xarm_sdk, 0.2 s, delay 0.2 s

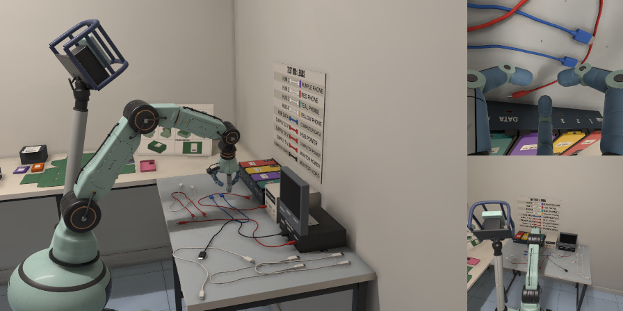R 525 188 62, 2 25 -97, 7 97 25, 33, tips 0 -25 133, 21 12 133, -21 12 133. Base. Camera 171 -1407 710, 22 93 -30, 97 -24 -2
arm.set_servo_cartesian([525.3, 188.2, 62.4, 165.6, -0.2, 175.8])
arm.set_gripper_position(196)
arm.move_thumb(0.0, -24.6, 133.0)
arm.move_index(20.8, 12.3, 132.8)
arm.move_middle(-21.1, 12.3, 132.6)
base.move(0.0, 0.0, 0.0)

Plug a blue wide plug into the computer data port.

arm.set_servo_cartesian([518.4, 231.2, 61.2, 165.9, -0.2, 181.4])
arm.set_gripper_position(197)
arm.move_index(21.3, 12.4, 132.8)
arm.move_middle(-21.1, 12.6, 132.4)
base.move(0.1, 0.0, 0.0)
